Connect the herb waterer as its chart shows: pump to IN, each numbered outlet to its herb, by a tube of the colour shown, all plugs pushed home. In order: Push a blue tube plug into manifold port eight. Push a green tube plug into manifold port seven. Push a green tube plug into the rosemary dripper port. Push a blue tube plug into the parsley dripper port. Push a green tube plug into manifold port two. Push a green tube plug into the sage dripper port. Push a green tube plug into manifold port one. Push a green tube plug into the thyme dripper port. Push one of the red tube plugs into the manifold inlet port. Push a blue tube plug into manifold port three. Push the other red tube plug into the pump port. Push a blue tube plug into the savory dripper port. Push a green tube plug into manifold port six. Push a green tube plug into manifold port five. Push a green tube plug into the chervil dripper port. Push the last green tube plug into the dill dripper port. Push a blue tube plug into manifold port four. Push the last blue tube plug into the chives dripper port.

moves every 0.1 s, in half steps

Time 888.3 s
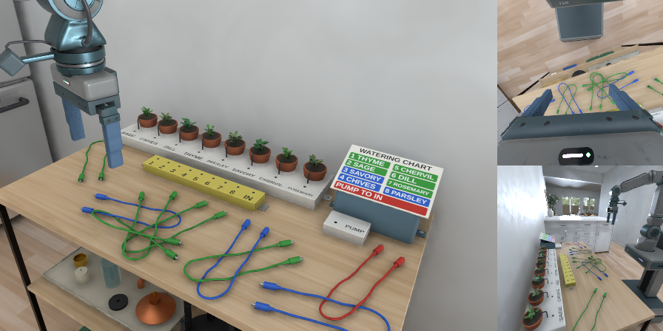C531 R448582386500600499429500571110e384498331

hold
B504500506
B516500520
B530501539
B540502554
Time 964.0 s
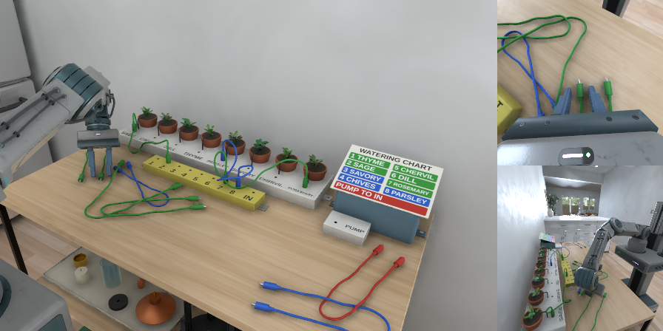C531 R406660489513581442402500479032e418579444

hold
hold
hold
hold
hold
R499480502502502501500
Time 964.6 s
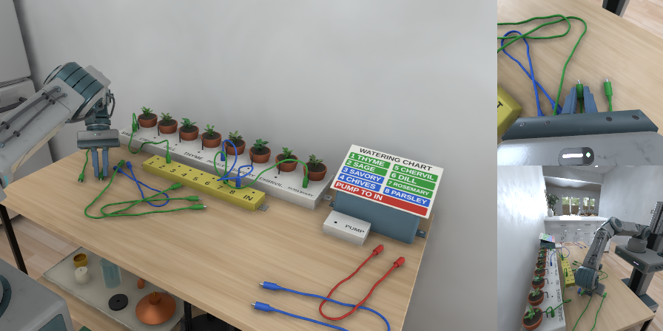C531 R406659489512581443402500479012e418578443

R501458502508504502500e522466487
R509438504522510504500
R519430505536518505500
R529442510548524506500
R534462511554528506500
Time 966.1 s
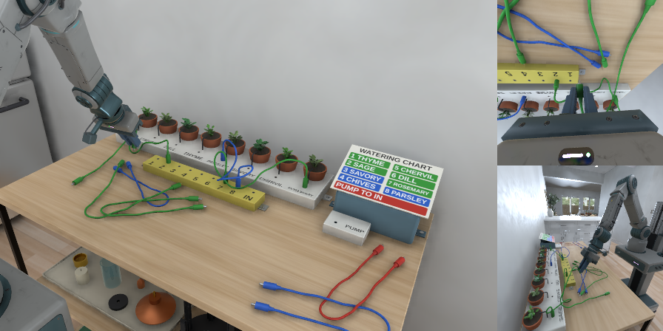C531 R431636496521584550408500538012e422521408

R524492504523512490500e502500501
R533502515531514485500e555524504
R541508525538518483500e575546515
R539516533535514484500e563556527
R530530537524508488500
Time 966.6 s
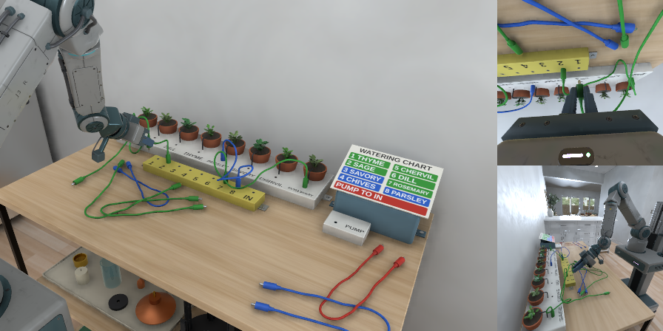C531 R440638502538564567413500550012e432528411

R526538536514504493500
R519538530509500496500
R512524518505500497500
R504510507502500499500
hold
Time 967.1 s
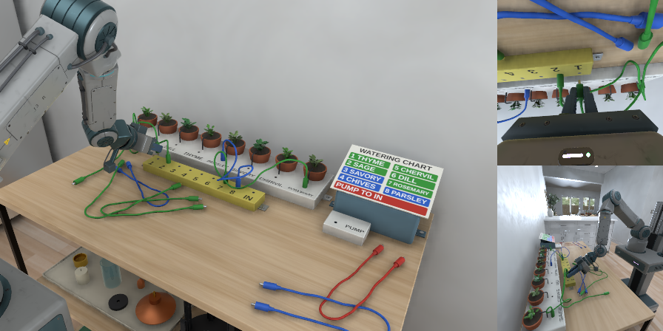C531 R444645507541558570413500550012e438539418

hold
hold
R498508501502500499500
R496516501504500499500
R498520501
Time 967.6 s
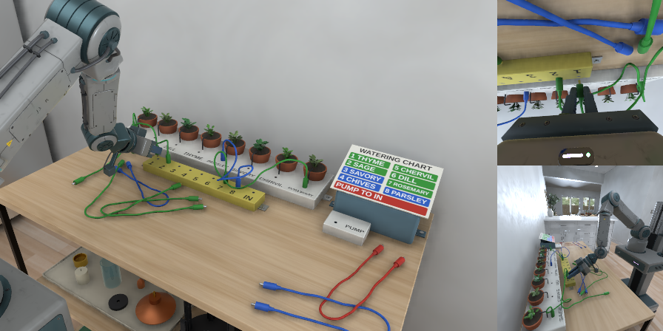C531 R443648507541557571413499550012e438541419

R500520500
R500518500
R496520499
R497526497
R497530497
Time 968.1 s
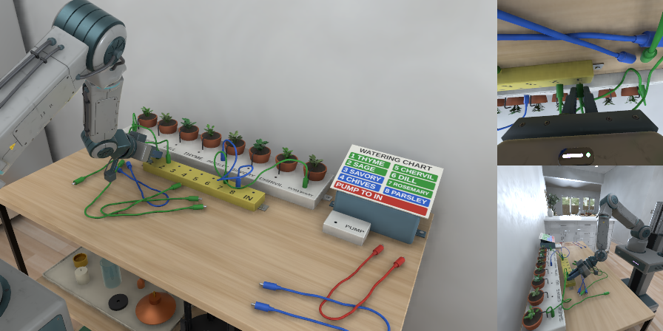C531 R443651507542555572414499550012e440545421

R497528497
R497518495
R499510498
R498500499
R498498499
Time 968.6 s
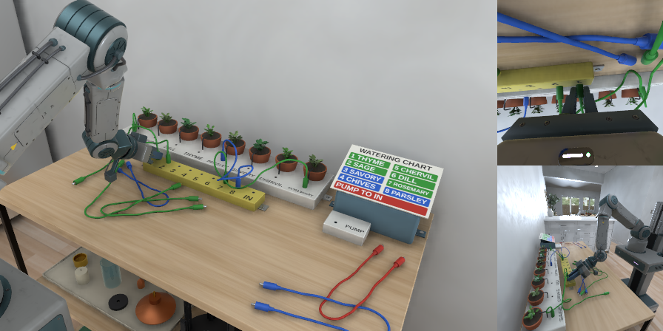C531 R443651507541556572414499550012e440545421

hold
R498496499
hold
R498496499500500500510
hold
hold
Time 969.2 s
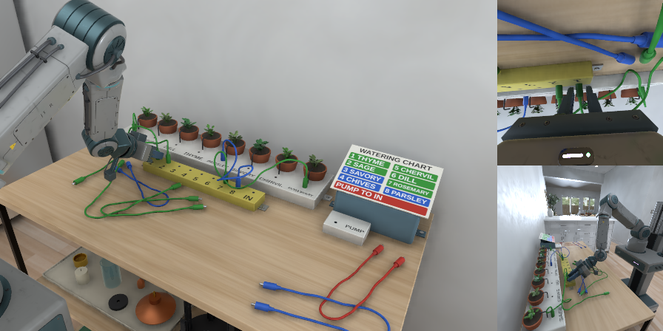C531 R443651508541557571414499550022e440544421

hold
R499500498
R491490485
R483476469
R471462451498500501500
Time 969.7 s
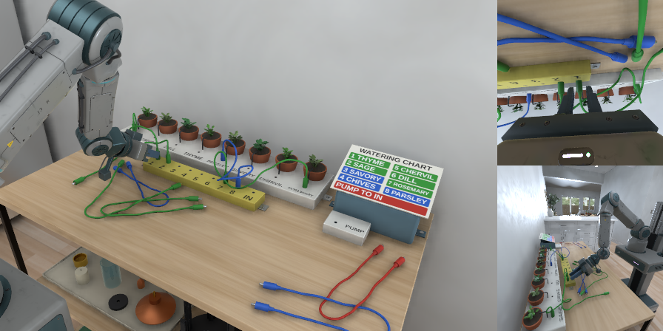C531 R440647503541557571413499550022e439541419

R463456443492500506506e468434463
R457462452476502514500e450426460
R453476465459502522506e428426467
R456486480459500524500e423442480
R465490493465500522500e447468488
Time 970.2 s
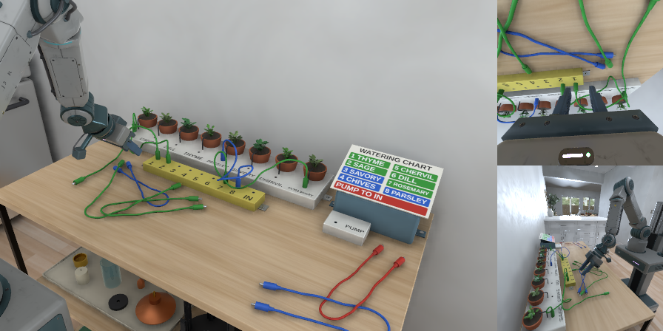C531 R429640493531579552414500551034e425523410

R471494499470500519500e489492493
R474498497470500519504e532512496
R467502493460500525500e571536504
R457504489449500530503e584560518
R450506487443500535500
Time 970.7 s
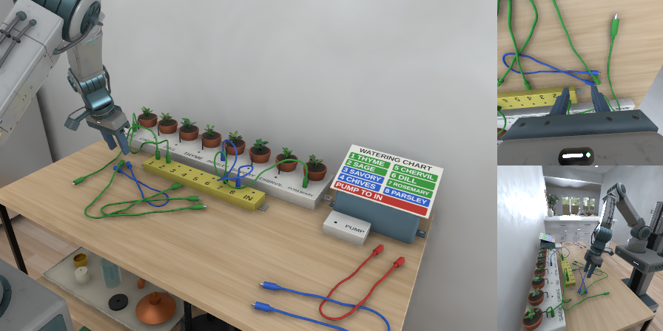C531 R420639491511598519414500552041e435529411

R446508486443500537503
R445510488443500537500
R447514488441500534500
R445520488441498534500e496610569
R445522488444498533500e484618570
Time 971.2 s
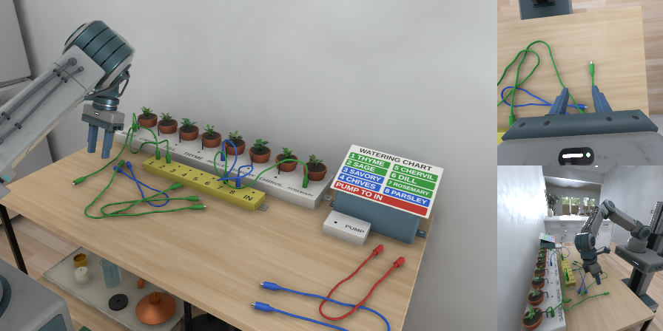C531 R405643488479592466414499552044e440554427

R449524489444500533500
R451526489446500531500
R461526492457500524500
R473520493469500517500
R485510496483500508500
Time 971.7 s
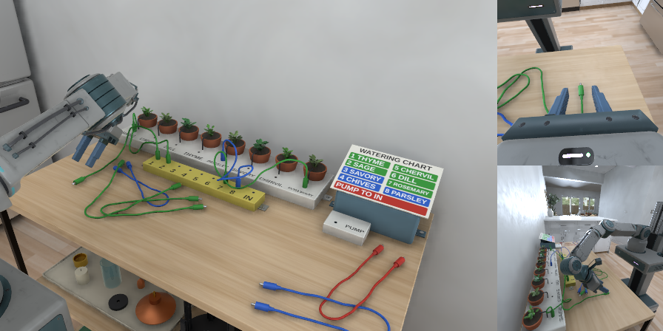C531 R395648486460565435415500552044e430582440

hold
hold
hold
hold
R496514493498500501494
R491528485498498501488
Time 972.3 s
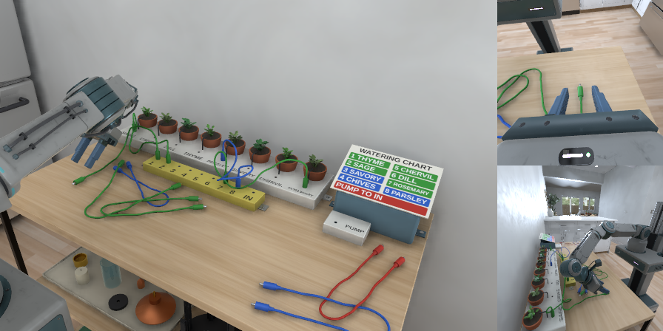C531 R394649486460564434414500552038e429585441

R490538483
R492540483
R495536488498500501500
R498528493
R499516498500500500500
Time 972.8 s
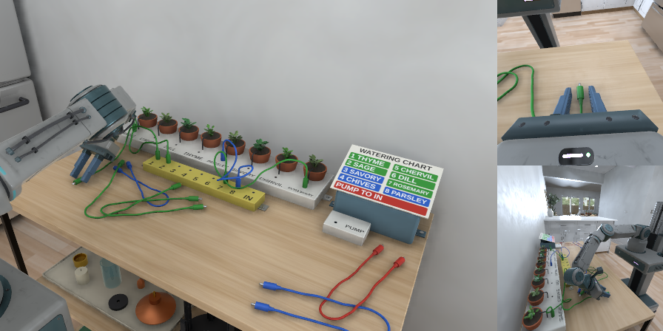C531 R392659482460562433414500551032e430589441

hold
R500500500500500500468
hold
hold
hold
hold
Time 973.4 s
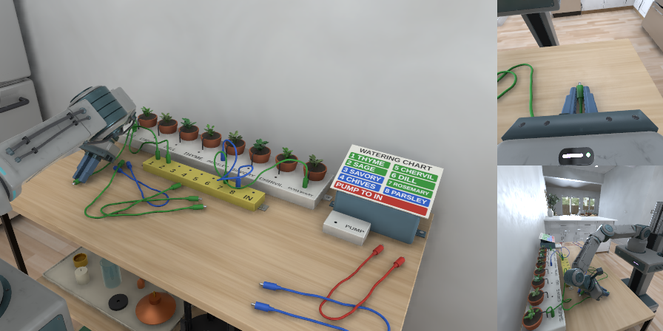C531 R392659482460562433414500551012e430589441

hold
R500482500502500499500
R502460501507500496500e517460490
R516438502517498492500e531432477
R534432503524498486500
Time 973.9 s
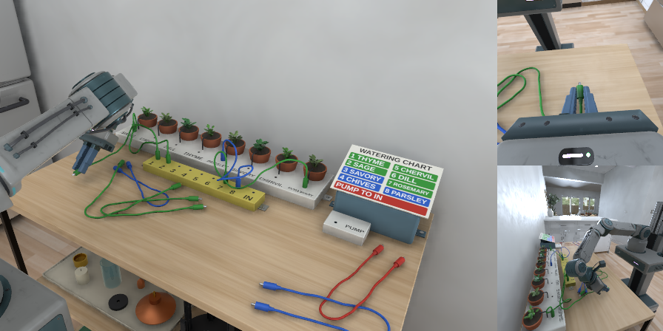C531 R394650482464570438414500550012e433580439

R561440504537498479500
R583456505549496471500
R597470507554496469500
R601476510556496469500e542398418
R603478510556496469500e537408415
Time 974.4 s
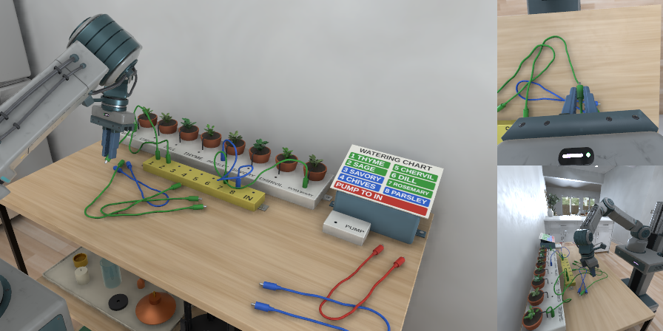C531 R418640484488597478412500547012e445550421

R603478510558496470500
R602476512558496470500
R605476511557496472500
R607476511557496472500
R606476513557498472500e477442446
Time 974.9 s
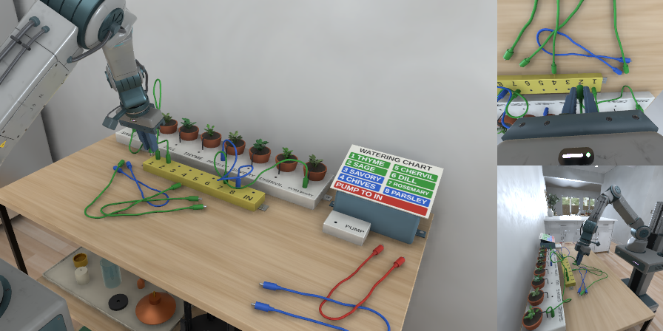C531 R447634487515594531410500544012e447529400

R594480527550498476500
R583486540540498482500
R564496556526498488500
R548504568514500493500
R544512576509502496500
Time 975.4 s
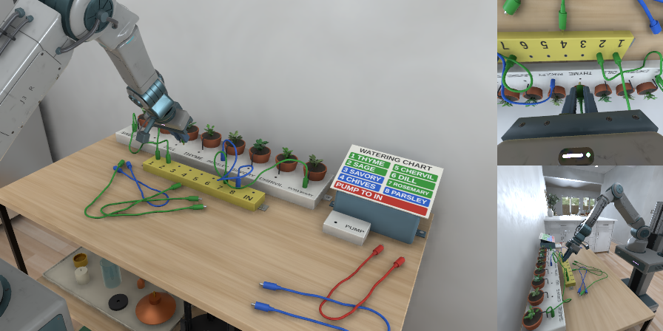C531 R466633501525580554409499542012e443527401

R539518574507500498500
R530528566
R525540554502500499500
R517542539e514550535
R511538528e509540527
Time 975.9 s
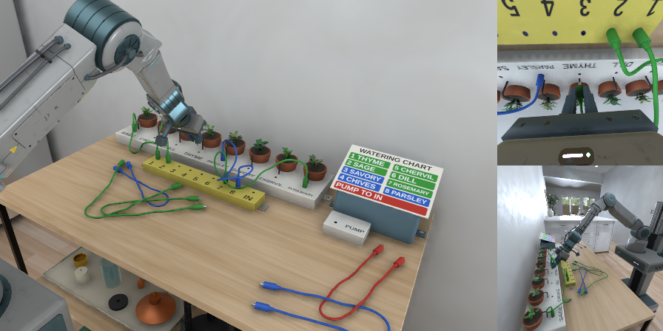C531 R472642515526578556409499542012e449541411

R507524514e504524518
R501510504e500510506
R500500500e499502502
hold
hold
hold
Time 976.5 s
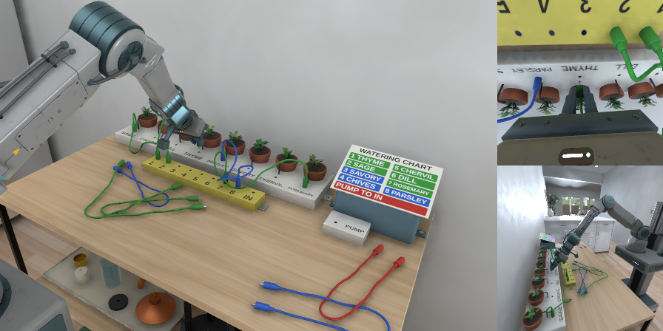C531 R473644516526578557409499542012e449544413

R499508502
R499516502500502500500
R499520502
R498518499
R499520498
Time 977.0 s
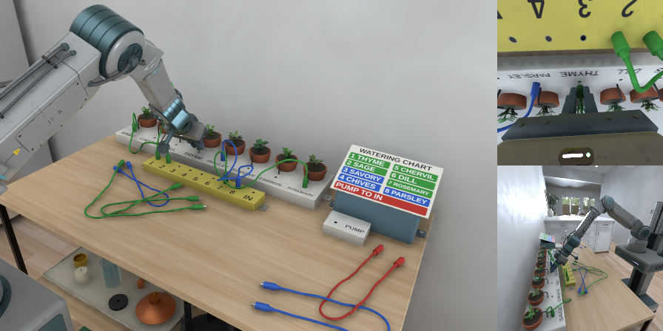C531 R473648516526578556410500543012e449546415

R499522498
R499526498
R499530496
R497528495498500501500
R499518496
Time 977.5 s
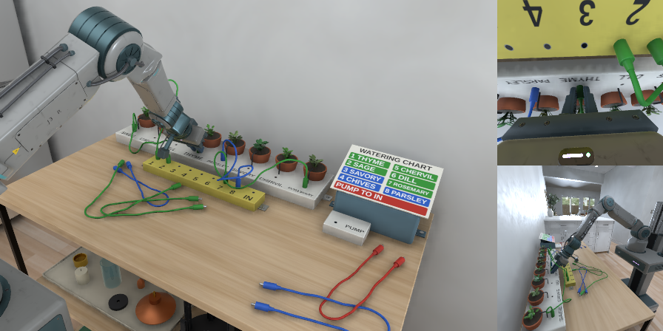C531 R473650516527577558410500543012e448547417

R499508498
R500500500
R500498500
R500496500
hold
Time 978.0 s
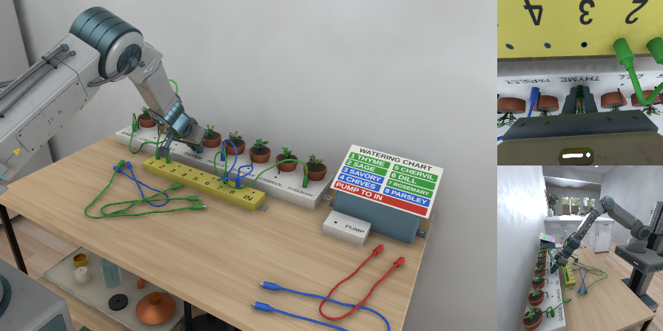C531 R473650516526578556410500543012e448547417

hold
hold
hold
R500496500500500500510
hold
hold
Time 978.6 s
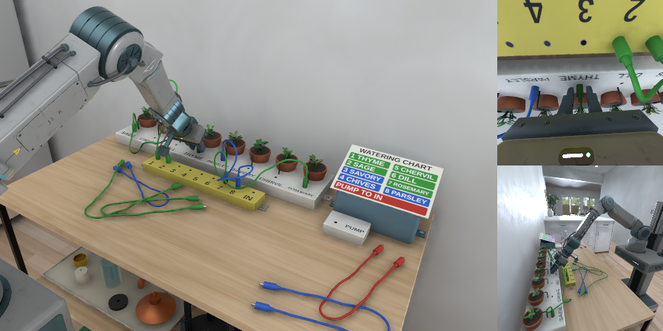C531 R473649516526578556410500543022e448546416

hold
R499498496
R493482486
R487464472
R479444455500502500500
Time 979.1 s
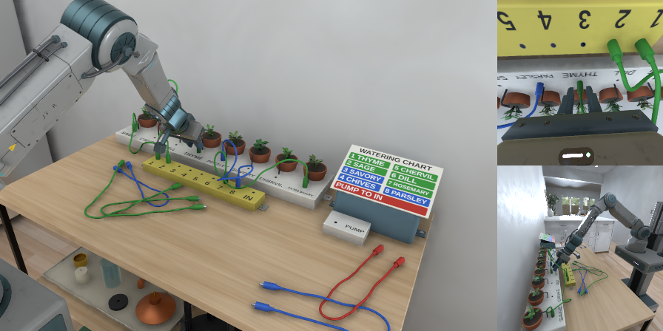C531 R471644512527578556410500543022e447542414

R473436439498506501500
R464446422493518504500
R466462408488530507503e469436453
R482478396482544512500e481452454
R506490390478556519500
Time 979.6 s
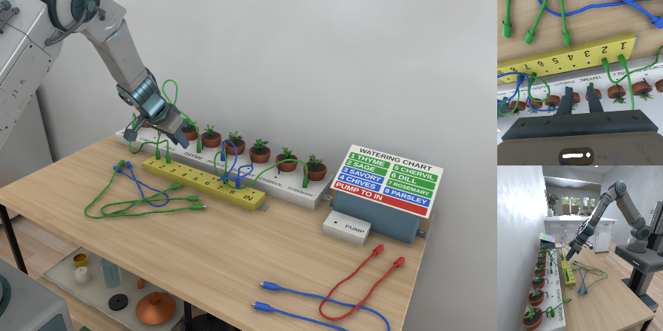C531 R465633488534585540425499566025e439524401

R535500399479560524500
R559506408479560525506
R572508413482560530500
R577508419486560531503e561522464
R578506421489560532500e562526462
